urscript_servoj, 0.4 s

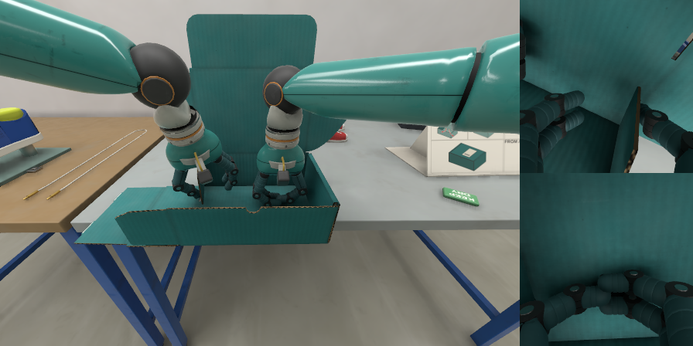R joints 71 20 -62 61 64 -84 -39, 525 -39 777, 1 0 -100, -1 100 0, 0, tips 0 -5 125, 12 1 126, -12 1 126. L joints 80 44 -85 93 61 -60 7, 536 103 817, 35 -8 -93, -35 91 -21, 50, tips 0 36 145, 12 -30 146, -12 -31 147. Torso joints 482. Base. Head 0 32. Camera 195 0 1060, 85 0 -52, 0 -100 0
servoj([1.2406, 0.3447, -1.0809, 1.0639, 1.1123, -1.4602, -0.6809]) # right
rq_move(255) # right
set_thumb([0.000, -0.005, 0.125]) # right
set_index([0.012, 0.001, 0.126]) # right
set_middle([-0.012, 0.001, 0.126]) # right
servoj([1.3925, 0.7722, -1.4902, 1.6195, 1.0668, -1.0460, 0.1293]) # left
rq_move(155) # left
set_thumb([0.000, 0.036, 0.145]) # left
set_index([0.012, -0.030, 0.146]) # left
set_middle([-0.012, -0.031, 0.147]) # left
set_torso([0.482])
set_base([0.000, 0.000, 0.0000])
set_head([0.0005, 0.5514])

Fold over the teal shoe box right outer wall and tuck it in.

servoj([1.2326, 0.3291, -1.0899, 1.0137, 1.1045, -1.4362, -0.7054]) # right
set_thumb([0.000, -0.002, 0.126]) # right
set_index([0.012, 0.000, 0.128]) # right
set_middle([-0.012, -0.001, 0.128]) # right
servoj([1.3901, 0.8689, -1.5206, 1.7117, 1.0441, -0.8734, -0.1070]) # left
rq_move(164) # left
set_thumb([0.000, 0.031, 0.145]) # left
set_index([0.012, -0.032, 0.146]) # left
set_torso([0.480])
set_base([0.000, 0.000, -0.0002])
